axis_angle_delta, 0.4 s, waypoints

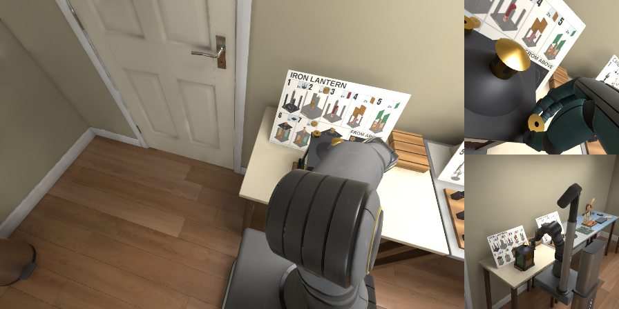R 413 -79 201, 1 1 -100, 84 -54 0, 19, tips 12 24 104, 19 55 105, 5 55 105. Base. Head 16 56. Camera 7 177 748, 54 15 -83, 28 -96 0

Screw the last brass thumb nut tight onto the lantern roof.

position: -0.1 0.1 -0.3; rotation: 0.00 0.00 -1.00 56.3; gripper: 0.4; thumb: 0.4 1.1 -0.3; index: 0.0 -0.6 -0.2; middle: 0.0 -0.6 -0.3
base: 0.0 0.0 0.0
head: -0.1 0.0
